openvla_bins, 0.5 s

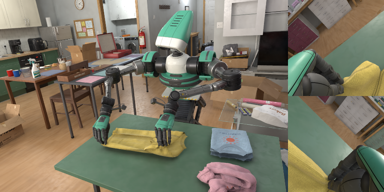R -208 243 1097, 5 98 19, -27 20 -94, 0, tips 15 39 125, 21 51 126, 4 49 127, -13 47 121, -27 49 109. L 78 215 947, 0 98 21, 51 -18 84, 0, tips 14 -39 126, 20 -52 126, 3 -50 125, -12 -47 121, -27 -49 110. Base. Camera 628, -9 -94 -34

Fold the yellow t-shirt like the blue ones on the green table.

131 120 138 105 128 135 0 128 128 128 128 128 128 128 128 128 128 128 128 128 128 128 136 103 157 108 106 130 0 128 128 128 128 128 128 128 128 128 128 128 128 128 128 128 128 128 128
